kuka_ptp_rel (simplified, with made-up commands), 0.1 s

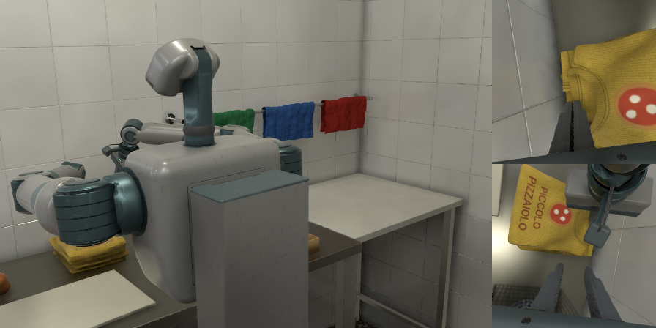R joints 88 26 -82 80 74 -77 -37, 799 -118 208, 38 13 -92, 93 -1 38, 37. L joints 82 2 -89 41 72 -59 -50, 895 4 91, 44 -13 -89, -89 2 -45, 2. Torso joints 806. Base. Camera -773 527 710, 77 -60 -24, -62 -78 -2

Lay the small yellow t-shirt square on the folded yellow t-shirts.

L: PTP_REL {A1 -0.02, A2 0.18, A3 -0.23, A4 0.53, A5 -0.43, A6 0.15, A7 0.54}
L: GRIP(5.4)
